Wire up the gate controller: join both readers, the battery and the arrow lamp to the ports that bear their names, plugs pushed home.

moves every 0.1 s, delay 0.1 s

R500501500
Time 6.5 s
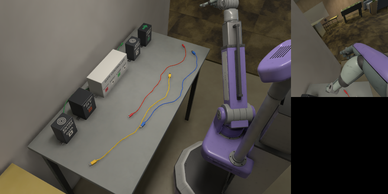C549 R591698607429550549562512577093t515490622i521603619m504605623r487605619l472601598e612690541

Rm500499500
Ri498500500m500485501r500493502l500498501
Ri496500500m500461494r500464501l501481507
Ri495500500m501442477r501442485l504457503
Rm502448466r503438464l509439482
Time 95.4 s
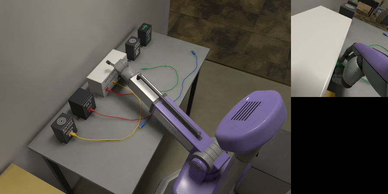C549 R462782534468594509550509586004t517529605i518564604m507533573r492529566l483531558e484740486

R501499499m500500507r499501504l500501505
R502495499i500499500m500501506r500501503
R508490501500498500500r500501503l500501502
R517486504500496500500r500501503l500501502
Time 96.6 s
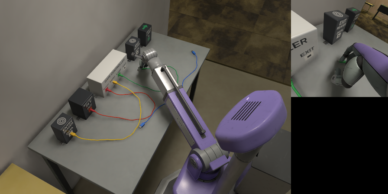C549 R493776549466594498518509598008t518528604i518567605m506536586r492531578l482532570e520736501

R528513520501488501500
R514511512501493500500
R505508505
hold
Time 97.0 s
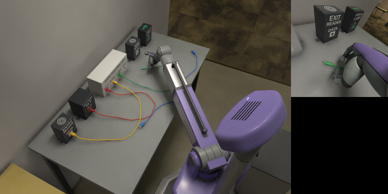C549 R505780557465594492501509600008t518528604i518567605m506536586r492531578l482532570e534739510

R500502500500500500500
hold
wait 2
R499501499
hold
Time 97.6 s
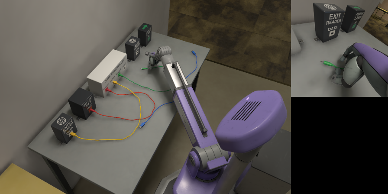C549 R506781558466594492500508600008t518528604i518567605m506536586r492531578l482532570e534740511

R499501498 B499499500
R498501498 B499498500
R498501498 B499497500
R497501498 B499496500
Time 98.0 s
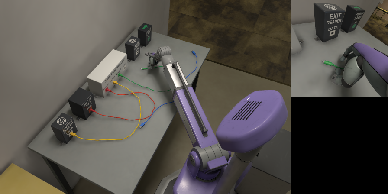C549 R505781557466594492500508600008t518528604i518567605m506536586r492531578l482532570e534740510

R497501497 B499496500
R497500497 B499496500
R497500496 B499495500
R497501496 B498494500
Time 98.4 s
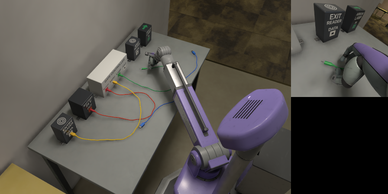C549 R505781557466594492500508600008t518528604i518567605m506536586r492531578l482532570e534740511

R496501495 B498494500
R495501495 B498494500
R494501494 B498493500
R494501494 B498492500
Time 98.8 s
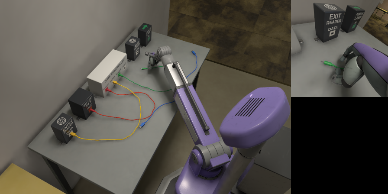C549 R506781557466594492500508600008t518528604i518567605m506536586r492531578l482532570e535740511

R494501494 B497492500
R493501493 B497492500
R493501493 B497491500
R492501493 B497490500
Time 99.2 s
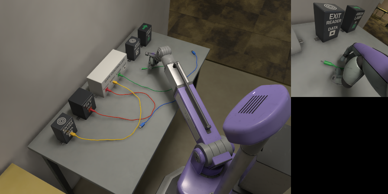C549 R506781557466594492500508600008t518528604i518567605m506536586r492531578l482532570e535740511

R492501493 B497490500
R492500491 B497490499
R491500491 B497489499
R491501491 B496488500
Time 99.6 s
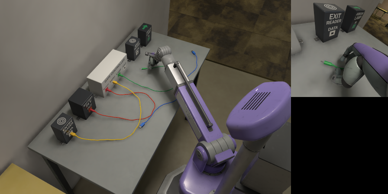C549 R506781557466594492500508600008t518528604i518567605m506536586r492531578l482532570e536740511

R491501491 B496488500
R490501490 B496488500
R490501490 B496487500
R490501490 B496487500
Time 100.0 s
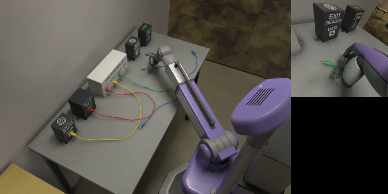C549 R506781557466594492500508600008t518528604i518567605m506536586r492531578l482532570e537740512

R490500490 B496487500
R489500489 B496486500
R489501489 B495485500
R489501489 B495485500
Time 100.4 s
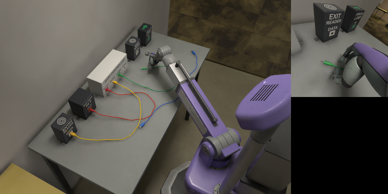C549 R506781557466594492500508600008t518528604i518567605m506536586r492531578l482532570e538740512

R488501489 B495486500
R488501489 B496485500
R487501488 B496485499
R487501488 B495484500
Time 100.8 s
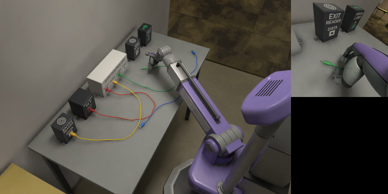C549 R506781557466594492500508600008t518528604i518567605m506536586r492531578l482532570e539741513

R488500488 B495484500
R487500487 B495483500
R487501487 B495484499
R487501487 B495484500
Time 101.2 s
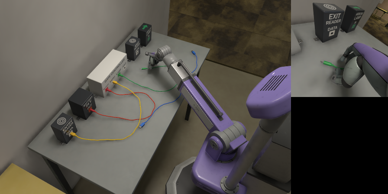C549 R506781558466594492500508600008t518528604i518567605m506536586r492531578l482532570e540741514

R487501487 B495483500
R487501488 B495483500
R487501487 B494483500
R486500487 B494483500
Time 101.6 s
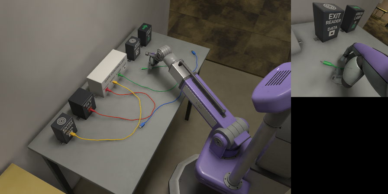C549 R506781558466594492500508600008t518528604i518567605m506536586r492531578l482532570e541741514

R486500487 B494482500
R486501487 B495482499
R487501486 B495482500
R486501486 B495483500
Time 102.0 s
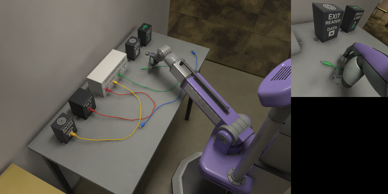C549 R506781558466594492501508600008t518528604i518567605m506536586r492531578l482532570e542741515

R486501486 B494483500
R486501487 B494483499
R487501487 B494482500
R486501487 B495482500
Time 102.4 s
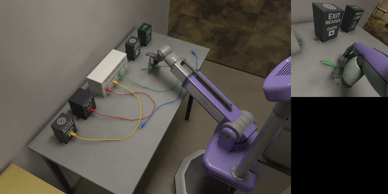C549 R506781558466594492501508600008t518528604i518567605m506536586r492531578l482532570e543741516

R486501486 B495482500
R486501486 B495482500
R486501487 B494482500
R486501487 B494483500
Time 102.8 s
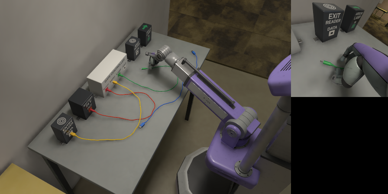C549 R506781558466594492501508600008t518528604i518567605m506536586r492531578l482532570e544741517

R486500487 B494483499
R487500487 B495483499
R487501487 B495483500
R487501487 B495483500
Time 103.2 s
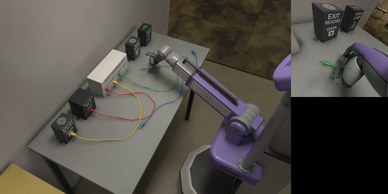C549 R506781558466594492501508600008t518528604i518567605m506536586r492531578l482532570e545741518

R487501487 B495483500
R487501488 B495483500
R487501488 B495484500
R488501488 B495484500
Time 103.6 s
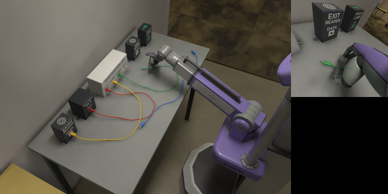C549 R506781558466594492501508600008t518528604i518567605m506536586r492531578l482532570e546741519

R488500488 B495484500
R488501488 B495484500
R488500489 B495485499
R488501489 B495485500
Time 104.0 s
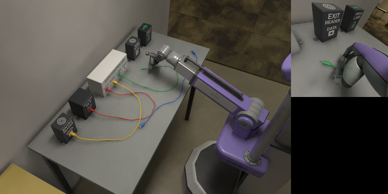C549 R506781558466594492501508600008t518528604i518567605m506536586r492531578l482532570e547740520

R488501489 B495486500
R489501489 B496486500
R489501489 B496486499
R490501490 B496486500
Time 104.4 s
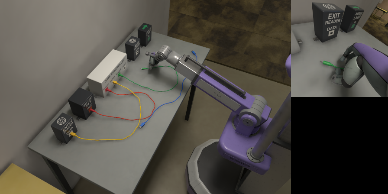C549 R506781558466594492501508600008t518528604i518567605m506536586r492531578l482532570e547740521

R491501490 B496487500
R490500490 B496487500
R490501491 B496488500
R491501492 B496488500
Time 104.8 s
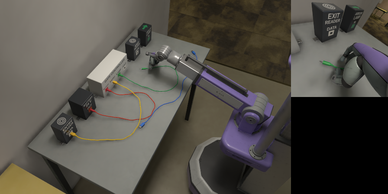C549 R506781558466594492501508600008t518528604i518567605m506536586r492531578l482532570e548740522

R491501491 B496489500
R492500491 B497489500
R492500492 B497489500
R492501493 B497489500
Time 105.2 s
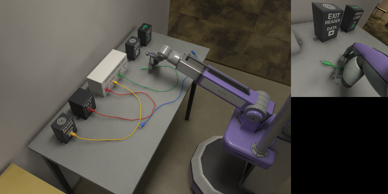C549 R506781558466594492501508600008t518528604i518567605m506536586r492531578l482532570e548740522

R492501493 B497490500
R493501493 B497491500
R494501494 B497492499
R495501494 B497492500
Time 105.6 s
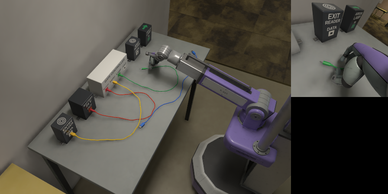C549 R506781558466594492501508600008t518528604i518567605m506536586r492531578l482532570e548740523

R494501494 B498493500
R495501495 B498493500
R495501495 B498493500
R496500496 B498494500
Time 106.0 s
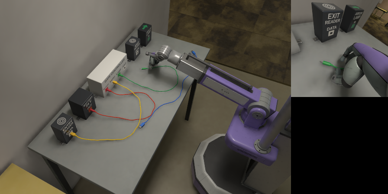C549 R507781558466594492501508600008t518528604i518567605m506536586r492531578l482532570e549740523

R496501496 B498495500
R497501497 B499495500
R497501497 B499495500
R497501497 B499496500
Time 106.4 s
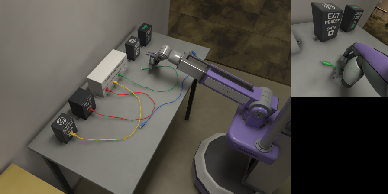C549 R507781558466594492501508600008t518528604i518567605m506536586r492531578l482532570e549740524

R498500497 B499497500
R498500498
R499501499 B499498500
R499501499
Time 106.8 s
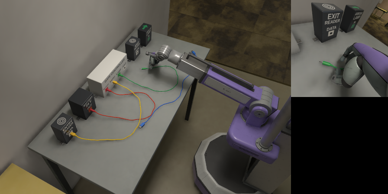C549 R506781558466594492501508600008t518528604i518567605m506536586r492531578l482532570e549740524

hold
hold
hold
R496504501500498500500
R490508501500496500500
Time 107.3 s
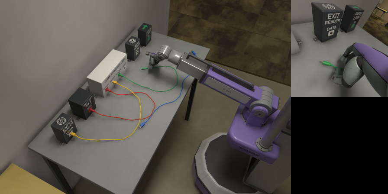C549 R507781558466594492501508600008t518528604i518567605m506536586r492531578l482532570e549740524

R483514502500493500500
R479517502500491500500
R482518502500492500500
R488517501500495501500t500502500i500499500
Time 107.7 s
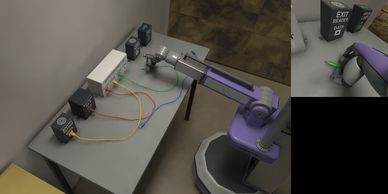C549 R501786558467594489492509599008t518528604i518567605m506536586r492531578l482532570e545744526

R494512501t500505500i501496500
R497509500
Ri501495500
Ri500495499
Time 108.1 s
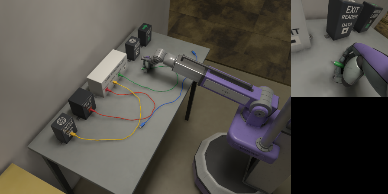C549 R497791559467594488488508599002t518532604i519563604m506536586r492531578l482532570e543748527

Rt500502500i500496500
Ri500495499
Rt500503500i501496499
Rt500501500i500499500
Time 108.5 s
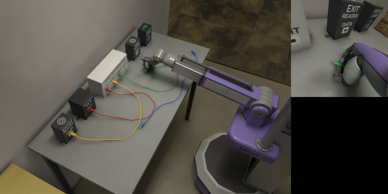C549 R497791559467594488488508599000t518534604i519559604m506536587r492531578l482532570e543748527

Rt500504497i501497498m500500499r500500498l500500499
Rt500508495i501493496m501498496r500499496l501499497
Rt501510493i502490493l502499496
Rt501509495m501498496r500499496l502500496
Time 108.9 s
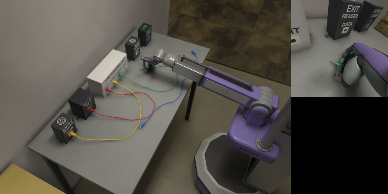C549 R497791559467594488488508599000t518536604i519558604m506535585r492531577l482532569e543748527

Rt501511494i502489493m500498496r500499496l502500496
Ri502490494m500498496r500499496l501499496
Rm500499496r500499496l501499496
R501501501m500499496r500499496l500499496
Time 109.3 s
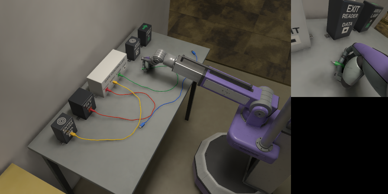C549 R497791559467593488488508599000t518536604i521556603m507533580r492530573l484531564e543748527

Rm500499496r500499496
Rm500499496r500499496l500500498
Ri500490495m500500496r500499496l501501498
hold
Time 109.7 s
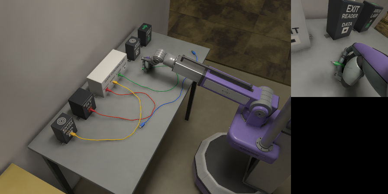C549 R497791559467594488488508599000t518537605i521556603m507531575r492529568l483530559e543748527

Rt502511492m500500497r500500497l500501499
R500500500
R500498500m500501498r500500497
R501494501
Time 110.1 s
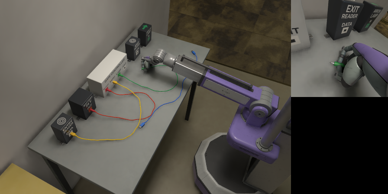C549 R497791559467594488488508599000t518536605i524555603m507532572r492528566l483531557e543748527

R504488507500502500500
R507483515500504500500
R513484528499508500500t503512491m500500499r499501498l501500500
R517487539500511501500
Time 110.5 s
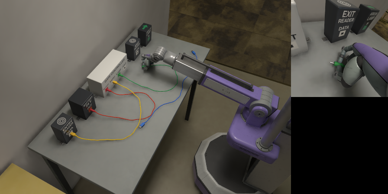C549 R498787561466594489490508599000t518537605i524555603m507533570r492528564l483531557e543744529

R521491547500514501500
R521494549500514501500
R521497550500515501500
R521498550501515501500
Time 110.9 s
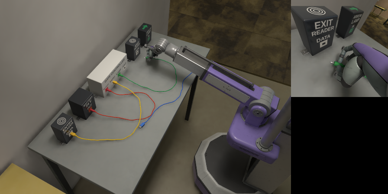C549 R505782579464593494507509599000t518537605i524555603m507533570r492529564l483531556e546741541

R521499551501515501500t503513490l500500501
R521500551501515501500
R519501551501515501500
R517501550501514500500
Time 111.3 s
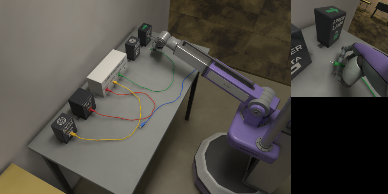C549 R513781599462592502527509596000t519537605i524555603m507533570r492529564l483531556e548740556

R512501547501512500500
R507502541501510500500
R501502528501507501500
R497502515500504501500t504513490
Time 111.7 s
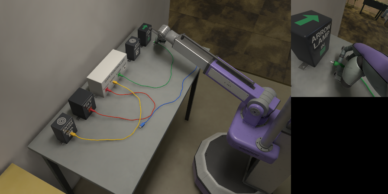C549 R518782620462592509544509589000t519537605i524555603m507533570r492529564l482531557e546740573

R497501506
hold
R500501500
hold
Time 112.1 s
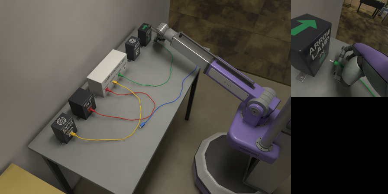C549 R517782622462592510546509588000t521536605i524556604m507533570r492529564l482531557e545740575

Ri497490493
Rt500509493i497493495l501500500
Rt499505496i497496497
R499500500500499499500i498496497
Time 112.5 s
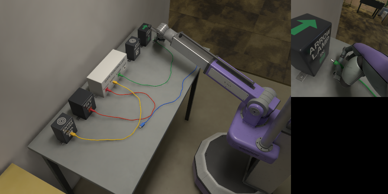C549 R517782622462592510546509588000t521537605i522556604m507533570r492529564l482531557e545740575

R494499502499494496500t499505496
R490499504498491494500
R490499505498493495500
R492500504
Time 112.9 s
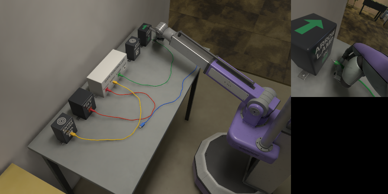C549 R515782623466594506540508591000t520537604i519557604m507533570r492529564l483531556e543739576

R493500504t500506496
R493501504i501494497
R494501503l501500501
R495501502500499500500
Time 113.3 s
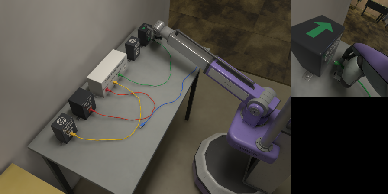C549 R512782624468594505538508592000t520537604i519557604m507533570r492529564l483531556e540739579

hold
R499501501t500507495i501493496
hold
hold
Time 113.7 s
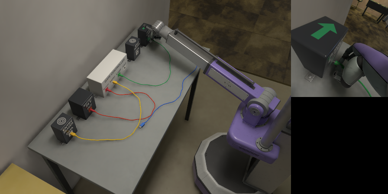C549 R511782625468595504537508592000t519537604i519557604m507533570r492529564l483531556e538739580

R498500501
R495501502t501512492i503489493m500500501r500500499l501500502
R494501503t501515489i503485490
R494502503t501516489l501500501
